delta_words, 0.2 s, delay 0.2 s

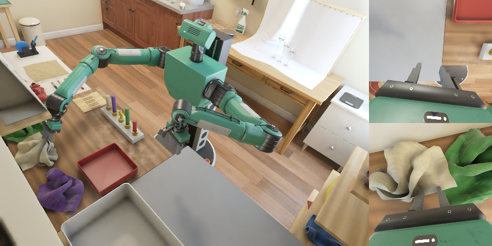R -562 911 774, -32 89 -32, -71 1 71, 33. L 65 755 661, -1 100 0, -57 0 82, 48. Base. Camera 1727, 10 67 74, 99 -14 0

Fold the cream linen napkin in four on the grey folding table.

R down 3 tipaway 1 close 8 L right 0 B500500500
